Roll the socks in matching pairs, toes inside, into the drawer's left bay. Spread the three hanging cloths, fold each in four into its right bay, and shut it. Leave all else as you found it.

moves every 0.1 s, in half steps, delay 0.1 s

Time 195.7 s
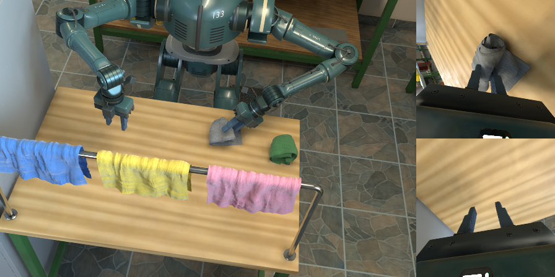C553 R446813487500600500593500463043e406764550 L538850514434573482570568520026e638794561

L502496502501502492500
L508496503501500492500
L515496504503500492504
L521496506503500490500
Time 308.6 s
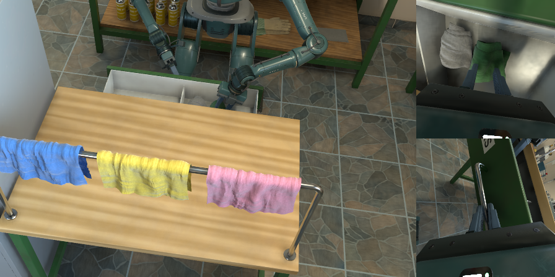C553 R495887611549546426493417444011e435836714 L538882571469595503595531489034e623817600

L500454500498500482500
L502452500498500482503
L504454500500500482500
L506458499498500480500
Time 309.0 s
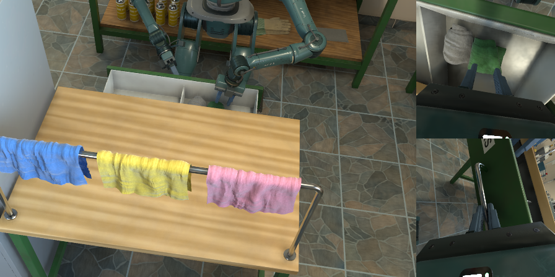C553 R495887611549546426493417444011e435836714 L538872571482598501598518489037e619811595

L512460499497500478500
L514464498498500480500
L510472499498500484500
L506484501499500490503
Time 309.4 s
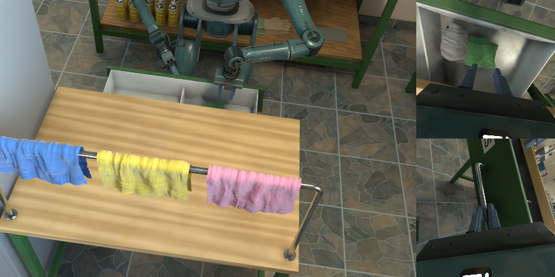C553 R495887611549546426493417444011e435836714 L540864570496600500599504489037e615806591

L504492502
L502498500502502498500
hold
L500500500500500500500
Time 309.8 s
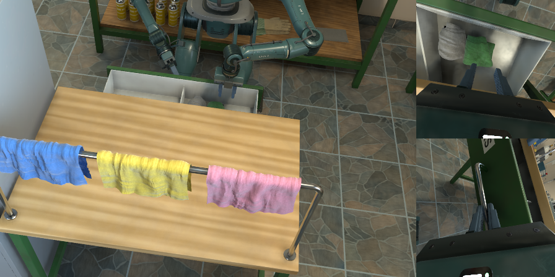C553 R495887611549546426493417444011e435836714 L541863571500600500599500489040e614804590

hold
hold
hold
R500500498 L500496500
R499500494 L500490502
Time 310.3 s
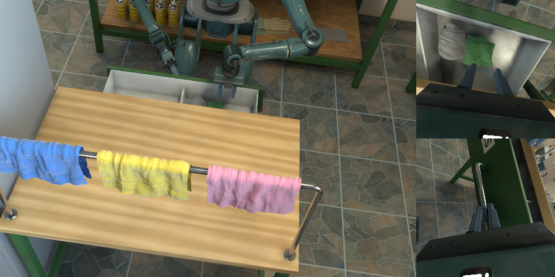C553 R495887611549546426493417444011e435836714 L541863571499600500599501489040e614804590

R499500488 L502478502498500500500
R498500482 L506470503496500500500
R497500474 L508464501494500499500
R496500468 L508464501
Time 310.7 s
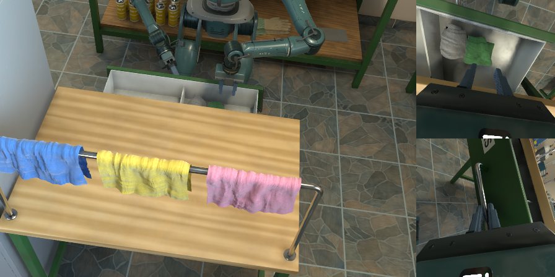C553 R495888611549546426493417444011e435836714 L542859571499600498599501489040e615802590

R496500466 L508464501496500500500
R496500466 L510464503496500500500e514478500
R496500464 L510464503496500500500e514476500
R496500464 L510466503496500500500
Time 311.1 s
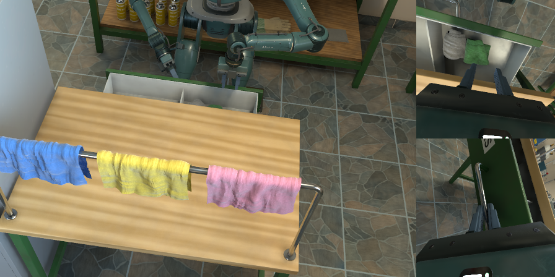C553 R494888606550546426493418444011e435839710 L544851572499600494599500489040e617798590

R496500462 L512468503496500500500
R496500462 L512468503496500500500
R495500460 L514468502494500501500
R495500460 L514470502490500501500
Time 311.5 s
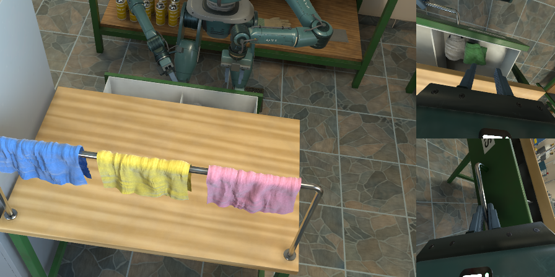C553 R494888601550546426493418444011e435841706 L546843573499600491599500489040e620795591

R495500458 L514470502488500501500
R495500456 L514470500488500499500
R495500454 L516470500490500499500
R495500454 L518470502490500501500
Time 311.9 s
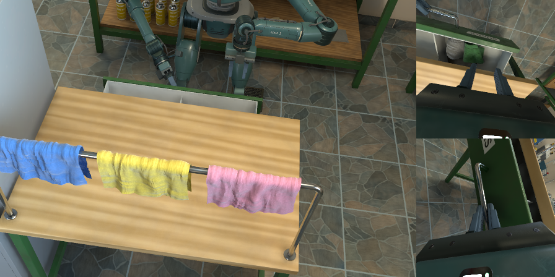C553 R493888595550546427493418444011e434843701 L549837573498599483599500489040e624792592

R495500454 L520470502490500501500
R494500452 L520470502488500501500
R494500452 L520472502488500501500
R494500450 L520472502490500501500
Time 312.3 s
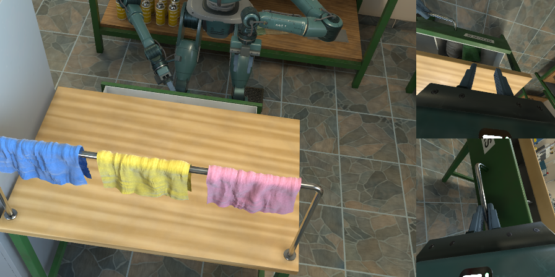C553 R492888587550546427493418444011e434846694 L553830574498597475599500489040e628789594

R494500450 L520474502490500501500
R494500448 L522474501490500501500
R494502446 L524474501488500501500
R494502446 L524474501488500501500
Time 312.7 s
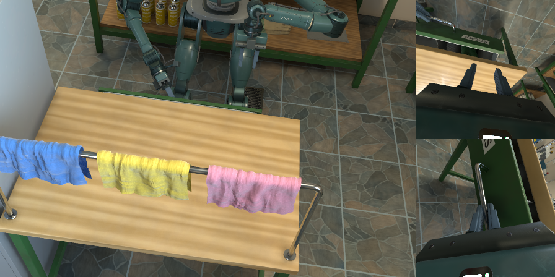C553 R491888579550546427493418444011e434847686 L558824575497594467599500489040e633786597

R494502446 L525476503490500501500
R494502450 L522478501492500501500
R495502458 L518484500494500501500e518486516
R496502468 L512490501496500500500
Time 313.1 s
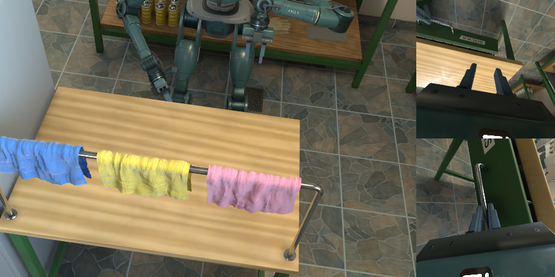C553 R490888570550546427493418444011e433848678 L563819576496592460599500489040e638784601

R498502480 L506496499498500500500
hold
hold
hold
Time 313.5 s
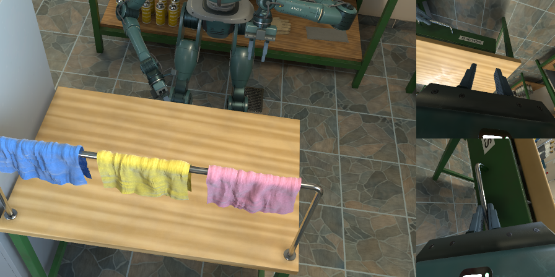C553 R489888567550546427493418444011e433848676 L564817576495591458599500489040e640782602

R499502488
hold
R498502486
R498502482
R498502480
R497502478
R498502480
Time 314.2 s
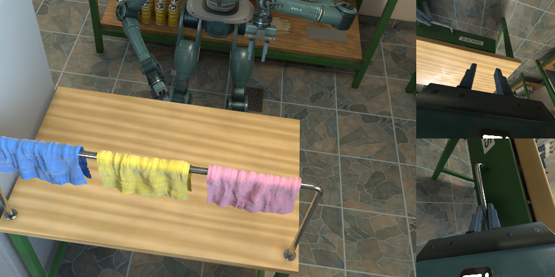C553 R489888566550546427493418444011e433848674 L564817576495591458599500489040e640782602

R497502478
R497502478
R497502478
R498504480
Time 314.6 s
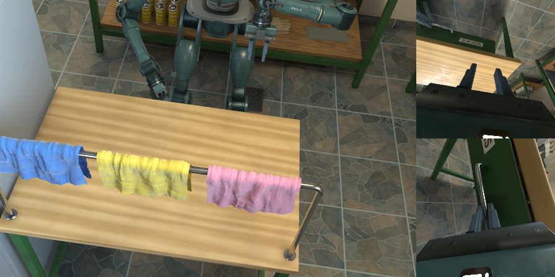C553 R489888564550546427493418444011e433848672 L564817576495591458599500489040e640782602

R498504480
R498504480
R498504480
R500502498500500500500
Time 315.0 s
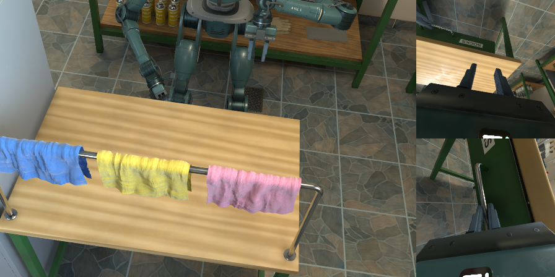C553 R489888563550546427493418444011e433848671 L564817576495591458599500489040e640782602

hold
hold
hold
hold
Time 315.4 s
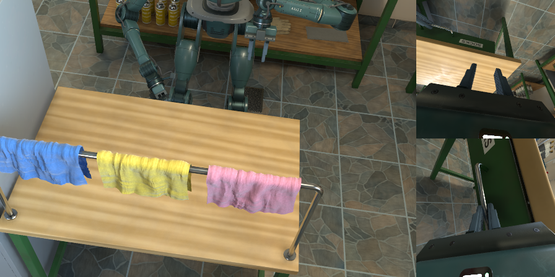C553 R489888563550546427493418444011e433848671 L564817576495591458599500489040e640782602

hold
R500500500
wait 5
R500500500500500500510 L500498498500502498500
R500500500500500500505 L500494496500506496500
